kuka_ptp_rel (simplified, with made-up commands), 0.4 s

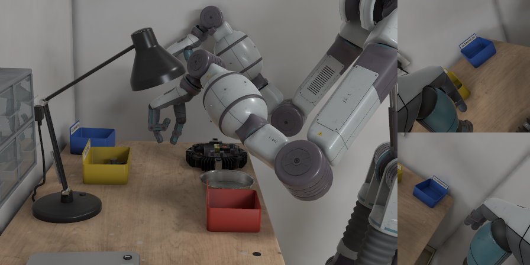R joints 33 11 11 116 17 -107 -9, 644 -321 207, 0 0 -100, 99 10 0, 119, tips 21 -14 152, 30 130 154, 6 130 155. L joints 38 27 -40 116 19 -90 40, 627 59 104, 1 0 -100, -99 12 -1, 9, tips 21 -37 154, 23 -78 155, 9 -54 92. Torso joints 569. Base. Camera 396 1662 567, 8 -96 -27, -100 -9 3

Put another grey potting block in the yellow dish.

R: PTP_REL {A1 0.05, A2 0.01, A3 0.01, A4 0.05, A5 0.02, A6 -0.04, A7 0.01}
L: PTP_REL {A1 -2.91, A2 3.95, A3 -1.83, A4 8.00, A5 6.57, A6 3.65, A7 -7.41}
L: GRIP(8.2)
